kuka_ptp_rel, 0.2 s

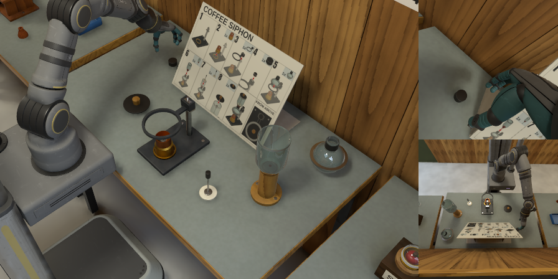R joints -22 35 0 92 -41 26 62, 580 165 119, -1 1 -100, 99 -13 -1, 61, tips 13 2 105, 18 76 106, 3 76 105. Torso joints 512. Base. Camera -213 -915 1178, 44 48 -76, 74 -68 0

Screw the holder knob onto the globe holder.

PTP_REL {A1 -1.39, A2 7.40, A3 -1.47, A4 -6.51, A5 -0.23, A6 0.07, A7 2.70}
GRIP(61.2)
